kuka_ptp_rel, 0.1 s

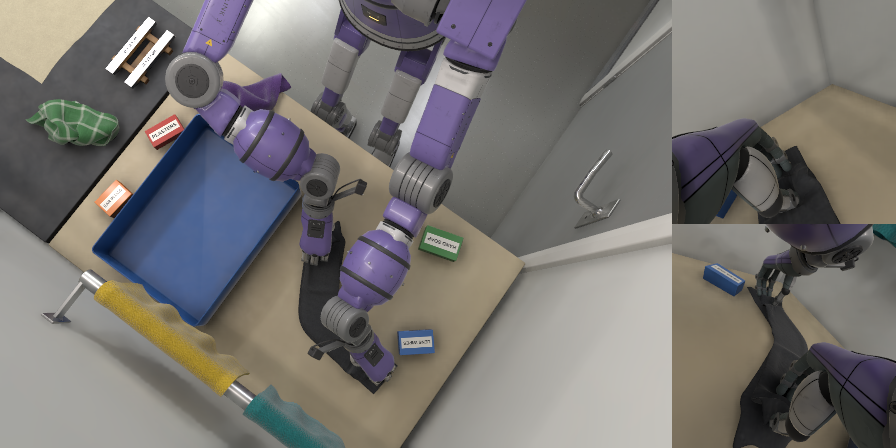R joints 90 9 -108 91 30 -62 86, 463 104 20, 0 0 -100, 94 34 0, 24, tips 15 27 124, 22 67 126, 4 67 125, -13 70 122. L joints 69 8 -17 38 -18 -73 89, 658 311 21, 16 -4 -99, -24 -97 0, 26, tips 15 -26 125, 21 -68 126, 4 -67 126, -14 -67 123. Torso joints 483. Base. Camera 581 199 1302, -13 -7 -99, -47 88 0

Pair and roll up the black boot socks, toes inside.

R: PTP_REL {A1 -0.04, A2 0.12, A3 -0.01, A4 0.26, A5 -0.12, A6 -0.13, A7 0.10}
R: GRIP(42.5)
R: SET_thumb({thumb_x -0.4, thumb_y 1.3, thumb_z 0.1})
R: SET_middle({middle_x -0.1, middle_y 1.4, middle_z 0.1})
L: PTP_REL {A1 0.21, A2 0.05, A3 0.03, A4 -0.47, A5 0.03, A6 0.30, A7 -0.04}
L: GRIP(42.4)
L: SET_thumb({thumb_x 0.1, thumb_y -1.1, thumb_z -0.4})
L: SET_middle({middle_x 0.0, middle_y -1.0, middle_z 0.3})
L: SET_ring({ring_x 0.5, ring_y -2.7, ring_z -0.5})
